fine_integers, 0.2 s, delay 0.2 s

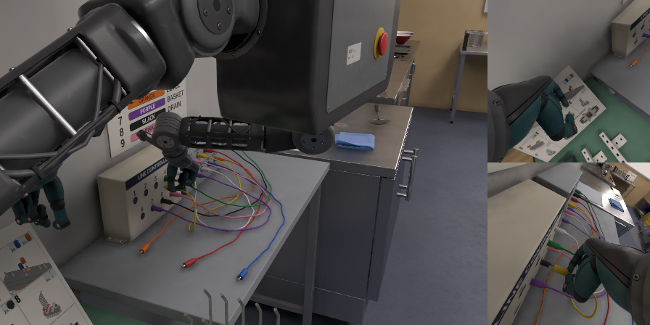R 480 -217 101, 12 19 -98, 5 -98 -18, 0, tips 17 37 106, 19 54 108, 7 45 63, -10 43 56. L 334 258 266, -21 0 -98, -98 1 21, 8, tips 17 -30 107, 18 -64 108, 6 -44 74, -10 -40 66. Base. Camera -306 647 672, 50 -77 -39, -84 -55 0
47972,-21718,10051,-29499,-582,-1846,0,1663,3714,10629,1927,5359,10829,657,4528,6274,-1028,4289,5582,33400,25823,26602,21006,-21130,-2219,846,1746,-3022,10678,1761,-6385,10780,621,-4350,7397,-997,-4032,6622,0,0,0

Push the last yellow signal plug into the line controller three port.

48100,-21670,10108,-29512,-636,-1875,0,1786,4267,10382,2045,4740,10454,656,4536,6275,-1024,4206,5633,33405,25802,26622,21002,-21126,-2216,883,1748,-2942,10692,1748,-6377,10765,612,-4382,7372,-996,-4002,6626,1,2,0
